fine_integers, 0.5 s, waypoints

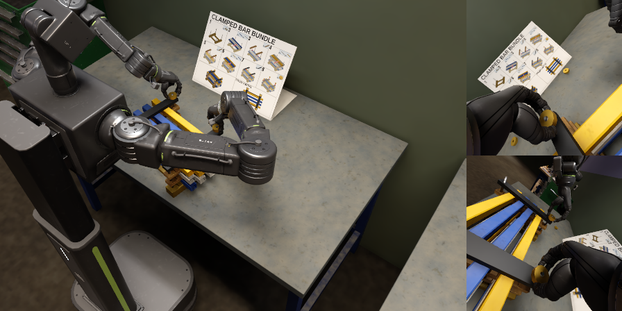R 419 -179 164, 0 -1 -100, 34 94 -1, 24, tips 12 20 104, 20 57 105, 5 57 105, -8 34 54, -18 33 49. L 452 59 163, 0 0 -100, -97 23 1, 24, tips 14 -21 104, 20 -58 105, 5 -57 105, -9 -34 55, -18 -33 49. Base. Camera -350 -872 1190, 51 42 -75, 61 -79 -2
41892,-17920,16366,-5496,-30918,91,2450,1152,2033,10404,1983,5739,10485,516,5745,10464,-828,3396,5443,-1776,3293,4920,45172,5903,16308,19449,-24656,-94,2380,1361,-2102,10431,1996,-5751,10545,480,-5732,10478,-860,-3396,5462,-1819,-3295,4916,0,0,0

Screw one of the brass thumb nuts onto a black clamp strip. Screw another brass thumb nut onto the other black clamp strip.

41895,-17938,16381,-11094,-29385,93,770,1810,5206,9135,1785,4298,10040,477,4196,9856,-824,3392,5057,-1747,3302,4595,45206,5928,16348,14617,-27807,-34,715,1518,-5192,9216,1773,-4094,9990,477,-4253,9867,-855,-3391,5118,-1747,-3296,4552,-16,35,10
